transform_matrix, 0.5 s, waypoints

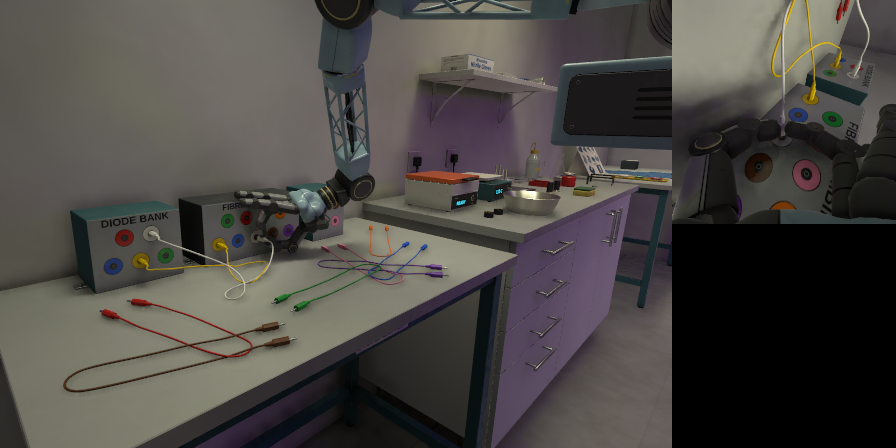R 832 73 54, 46 73 -50, 7 53 85, 4, tips 0 -17 159, 30 122 159, 0 11 161, -30 120 161. Camera 68 702 330, 62 -74 -24, -76 -65 2
matrix: -0.883 0.073 0.463 0.832 0.428 0.528 0.733 0.073 -0.191 0.846 -0.498 0.054; gripper: 0.004; thumb: 0.000 -0.017 0.159; index: 0.030 0.122 0.159; middle: 0.000 0.011 0.161; ring: -0.030 0.120 0.161

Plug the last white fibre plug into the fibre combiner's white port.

matrix: -0.883 0.073 0.463 0.838 0.428 0.528 0.733 0.073 -0.191 0.846 -0.498 0.054; gripper: 0.000; thumb: 0.000 -0.001 0.149; index: 0.030 0.107 0.170; middle: 0.000 -0.012 0.145; ring: -0.030 0.109 0.169
